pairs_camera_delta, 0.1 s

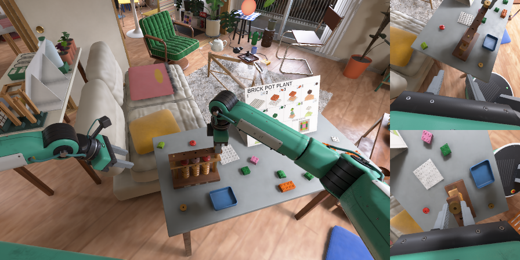R 87 64 740, 0 68 73, -1 73 -68, 26. L -231 96 643, 49 33 81, 52 63 -57, 49. Base. Head 7 47. Camera 1550, 0 -68 -73

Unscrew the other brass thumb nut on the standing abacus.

R: position x=-1 y=+0 z=+0 rotation rx=-0.1 ry=-16.3 rz=-17.7 grip=-26 | L: position x=+0 y=+0 z=+0 | base forward=+0 left=+0 turn_left=+0.0 | head pan=-0.1 tilt=+0.0
